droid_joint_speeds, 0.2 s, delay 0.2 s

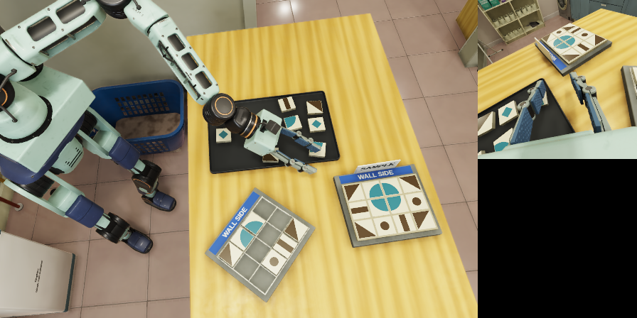R joints -64 79 -60 94 158 30 83, 738 247 75, 83 14 -53, 17 -99 0, 55. Torso joints 424. Base. Camera 794 -154 880, -26 36 -90, 90 43 -9

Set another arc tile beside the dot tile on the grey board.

[0.00, 0.14, 0.06, -0.16, 0.16, 0.04, -0.09, 0.60, 0.004, 0.000, 0.000, 0.00]
